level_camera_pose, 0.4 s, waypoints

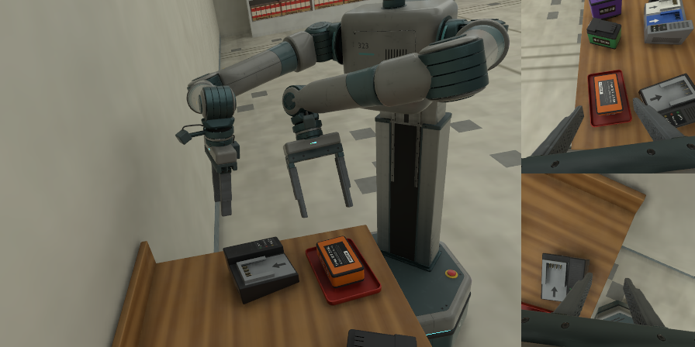R -182 527 789, -16 99 -7, -34 1 94, 62. L 68 538 733, 9 85 -52, -98 -1 -19, 98. Camera 684, -8 50 86, 99 16 0
R455632447484599493466501594062 L517635433509585448402499481098

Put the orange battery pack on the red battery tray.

L517629435510585448402500481098
